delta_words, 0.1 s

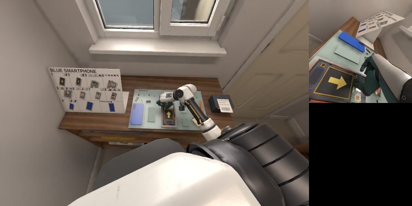R 63 667 392, -10 100 2, -97 -10 22, 4, tips 18 33 106, 18 60 108, 7 44 74, -10 40 66, -21 39 60. Base. Camera 708, 0 85 53, 100 0 0

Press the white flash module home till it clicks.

R right 2 up 3 near 1 cw 1 tipright 1 open 1t500499500i500501500m500500500l500500500
